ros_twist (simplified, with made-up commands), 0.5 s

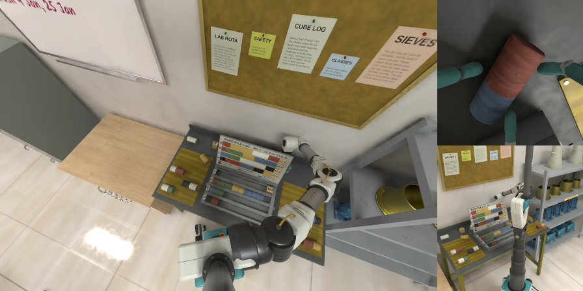R 426 -532 20, -28 8 -96, -96 -2 28, 76, tips 0 -45 199, 38 22 199, -38 22 200. Base. Head -10 59. Camera 42 -24 1191, 50 -8 -86, -17 -99 -1

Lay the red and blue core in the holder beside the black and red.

twist: {linear: {x: 0.000, y: 0.000, z: 0.000}, angular: {x: 0.00, y: 0.00, z: 0.00}}
gripper: {position: 0.050}
thumb: {thumb_x: 0.000, thumb_y: 0.030, thumb_z: 0.000}
index: {index_x: -0.023, index_y: -0.014, index_z: 0.000}
middle: {middle_x: 0.023, middle_y: -0.014, middle_z: 0.001}
cmd_vel: {linear: {x: 0.000, y: 0.000}, angular: {z: 0.000}}
head: {pan: 0.00, tilt: 0.00}
